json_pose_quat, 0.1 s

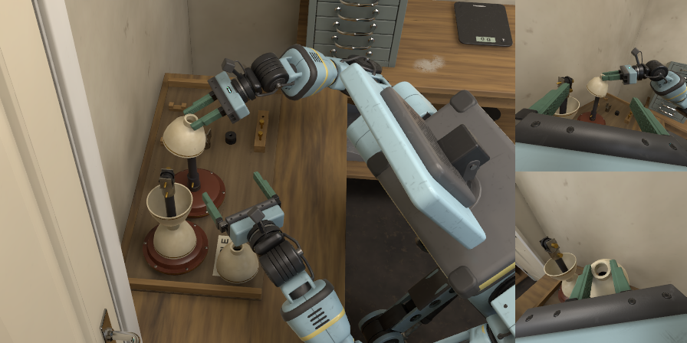R 467 -521 302, 94 0 -35, 5 -99 14, 32. L 468 -272 323, 9 -100 3, -100 -9 -1, 110. Base. Camera 822 651 1523, -27 -60 -76, -92 40 1
{"right": {"position": [0.467, -0.521, 0.302], "rotation": [0.042, 0.821, 0.062, 0.567], "gripper": 0.032}, "left": {"position": [0.468, -0.272, 0.323], "rotation": [0.483, 0.513, -0.470, 0.533], "gripper": 0.110}, "base": [0.000, 0.000, 0.000]}

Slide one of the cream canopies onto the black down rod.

{"right": {"position": [0.467, -0.520, 0.290], "rotation": [0.052, 0.807, 0.067, 0.585], "gripper": 0.029}, "left": {"position": [0.469, -0.272, 0.323]}, "base": [0.000, 0.000, 0.001]}
